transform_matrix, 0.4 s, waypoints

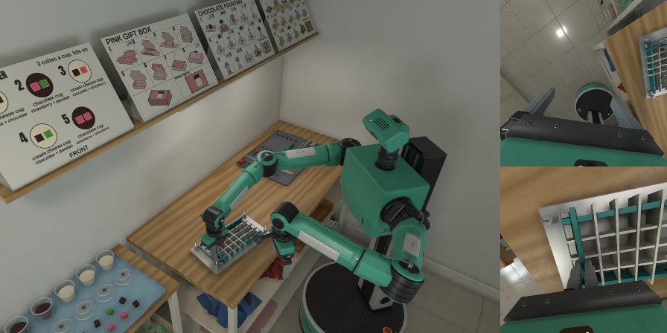R 762 -51 47, 0 0 -100, -86 -50 0, 7. L 587 275 319, 0 0 -100, 0 -100 0, 110. Base. Camera 917 1061 1329, -21 -78 -59, -97 25 2
right matrix: 0.505 -0.863 0.001 0.762 -0.863 -0.505 0.005 -0.051 -0.004 -0.003 -1.000 0.047; gripper: 0.007
left matrix: 1.000 0.000 -0.003 0.587 0.000 -1.000 -0.001 0.275 -0.003 0.001 -1.000 0.319; gripper: 0.110
base: 0.000 0.000 0.000

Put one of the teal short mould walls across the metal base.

right matrix: 0.504 -0.864 0.001 0.762 -0.864 -0.504 0.004 -0.051 -0.003 -0.003 -1.000 0.046; gripper: 0.019
left matrix: 1.000 0.000 -0.002 0.587 0.000 -1.000 0.000 0.275 -0.002 0.000 -1.000 0.319
